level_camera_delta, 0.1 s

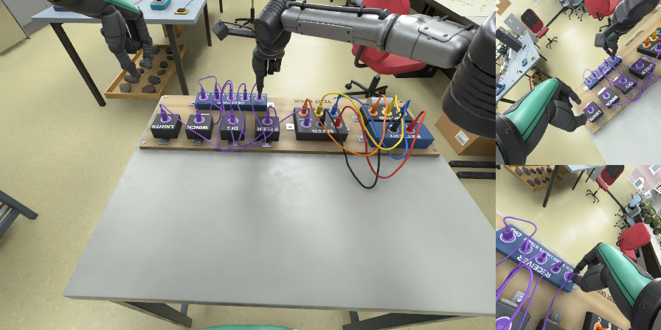R 33 328 555, 0 100 0, -1 0 100, 0, tips 15 38 124, 16 53 125, 7 44 63, -10 41 57, -22 41 52. L -195 198 400, 6 100 -4, -26 -2 -97, 13, tips 15 -27 124, 15 -67 125, 7 -43 74, -10 -40 66, -22 -39 59. Base. Head 0 40. Camera 402, 0 77 64, 100 0 0

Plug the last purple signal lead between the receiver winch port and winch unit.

R501514498498500500501t502515495i502485494m500501499r499501499l500501499 L500501502500500500499t500501500i500500500m500500500r500500500l500500500 B500500500 E501500
